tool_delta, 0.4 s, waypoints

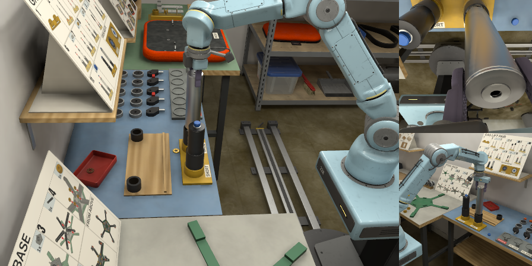R 26 562 1017, 1 100 0, -30 0 95, 49. Camera 848, 3 59 80, 100 -6 0

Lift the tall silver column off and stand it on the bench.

R498489336499501500490
